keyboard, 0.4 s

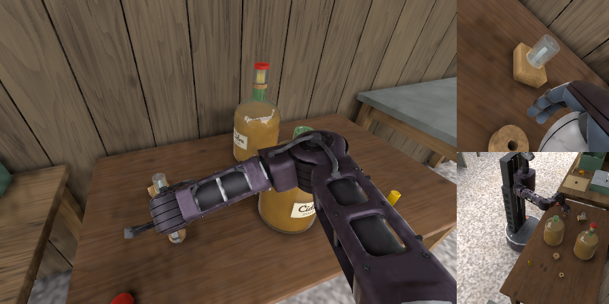R -134 484 331, 0 100 0, -23 0 97, 63, tips 13 0 105, 20 76 106, 5 76 105, -9 34 55, -18 33 50. Base. Head -13 37. Camera 1244, 0 60 80, 100 0 0

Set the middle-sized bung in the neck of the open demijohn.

> a1 f1 w1 x7 thumb 0 1 0 index 0 1 0 middle 0 0 -1 ring 0 -1 0
